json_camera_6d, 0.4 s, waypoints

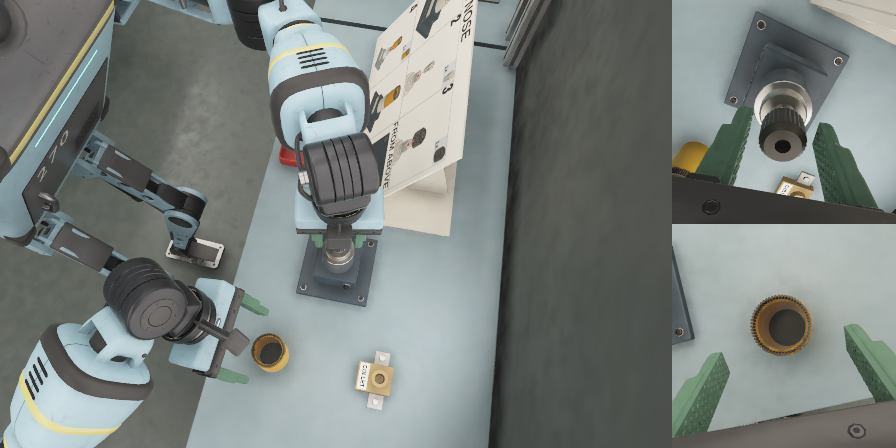R -126 173 709, 41 44 80, -24 90 -37, 88. L 4 21 719, 0 39 92, 100 1 0, 47. Camera 810, 0 -38 -92
{"right": {"position": [-0.126, 0.173, 0.709], "rotation": [0.880, 0.036, -0.475, -0.236, 0.898, -0.370], "gripper": 0.088}, "left": {"position": [0.004, 0.021, 0.719], "rotation": [0.008, -0.922, 0.387, 1.000, 0.009, 0.001], "gripper": 0.047}}

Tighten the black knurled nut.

{"right": {"position": [-0.126, 0.173, 0.709], "rotation": [0.880, 0.036, -0.474, -0.236, 0.898, -0.370], "gripper": 0.088}, "left": {"position": [0.004, 0.022, 0.719], "rotation": [0.004, -0.922, 0.387, 1.000, 0.005, 0.002], "gripper": 0.009}}
